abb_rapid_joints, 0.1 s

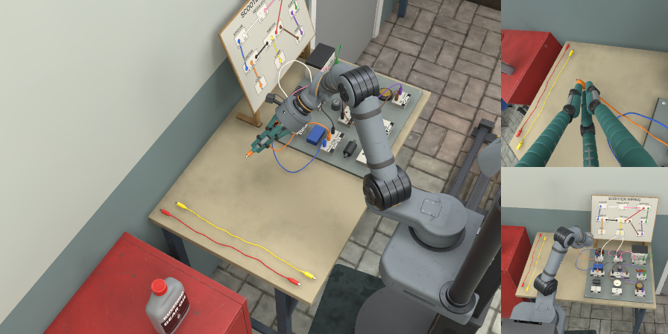R joints -5 38 32 110 49 62 19, 656 -20 147, 49 55 -68, 83 -54 17, 10. Torso joints 771. Base. Camera 2 911 1653, 34 -46 -82, -85 -52 -6
MoveAbsJ [-4.9,38.5,32.2,110.2,49.1,61.9,19.2], vmax, fine, tool0;
g_MoveTo 9.5;
Set_torso [770.7];
Set_base [0.0,0.0,0.0];

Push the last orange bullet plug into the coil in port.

MoveAbsJ [-2.2,41.2,25.0,115.3,43.5,64.6,1.0], vmax, fine, tool0;
g_MoveTo 9.0;
Set_base [0.0,-0.1,0.0];
